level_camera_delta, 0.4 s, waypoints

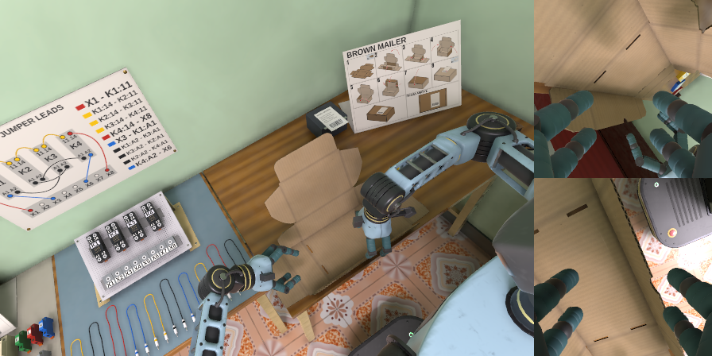R 138 781 360, -2 100 1, 11 1 -99, 72, tips 19 -44 131, 19 44 131, -19 44 131, -19 -45 131. L -79 782 301, 70 61 38, 4 -57 82, 48, tips 19 32 131, 19 -32 131, -19 -32 131, -19 32 131. Base. Camera 888, -14 79 60, 98 18 0

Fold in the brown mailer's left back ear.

R524500468499449498499t500500500i500500500m500499500r500500500 L498502500498499501501t500500500i500500500r500500500 B500500500
